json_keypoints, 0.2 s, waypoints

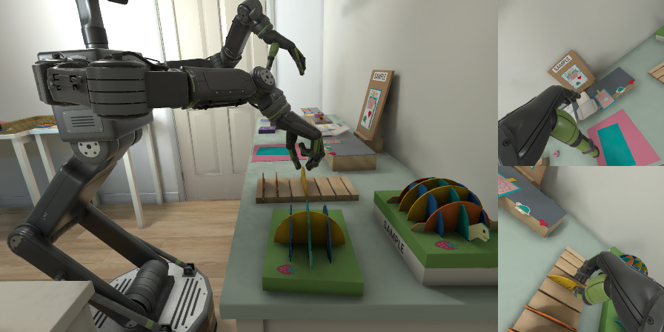R 601 -203 76, -1 0 -100, 100 0 -1, 10, tips 15 34 125, 23 60 125, 6 59 125, -10 40 66, -22 39 60. L 575 134 286, 0 0 -100, -100 0 0, 96, tips 15 12 123, 21 -106 124, 4 -106 125, -13 -107 122, -28 -104 102. Camera 525 -885 312, -8 94 -33, 100 7 -7
{"right": {"points": [601.5, -203.6, 195.7, 585.6, -203.5, 75.8, 616.0, -203.4, 75.6], "thumb": [15.0, 34.1, 124.7], "index": [23.3, 59.6, 125.5], "middle": [6.1, 59.5, 125.4], "ring": [-9.6, 40.2, 65.7], "little": [-21.6, 38.6, 59.5]}, "left": {"points": [575.3, 133.6, 405.5, 517.1, 133.7, 285.7, 633.1, 133.8, 285.4], "thumb": [15.0, 12.0, 123.1], "index": [21.1, -105.6, 124.2], "middle": [4.0, -106.2, 125.3], "ring": [-12.6, -106.9, 121.5], "little": [-28.1, -104.4, 102.2]}}

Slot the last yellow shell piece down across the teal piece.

{"right": {"points": [601.6, -203.7, 185.8, 585.3, -203.5, 65.9, 616.3, -203.4, 65.7], "thumb": [14.9, 34.2, 124.7], "index": [23.3, 59.7, 125.5], "ring": [-9.8, 40.0, 65.0], "little": [-21.4, 38.6, 59.6]}}
